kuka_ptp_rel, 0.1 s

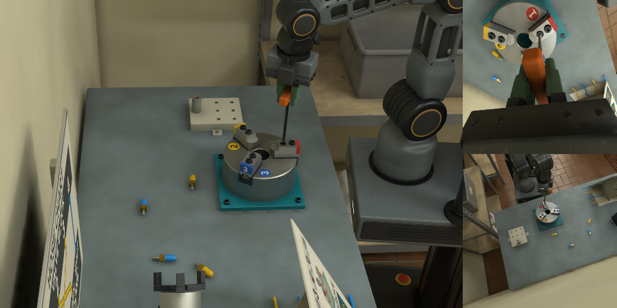R joints -21 -9 111 0 79 130, 361 115 242, 0 0 -100, -95 32 0, 17. Torso joints 442. Base. Camera 469 1470 1162, 0 -78 -63, -100 -4 5

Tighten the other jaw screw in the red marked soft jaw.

PTP_REL {A1 0.12, A2 0.05, A3 -0.13, A4 0.02, A5 0.02, A6 -12.93}
GRIP(0.2)
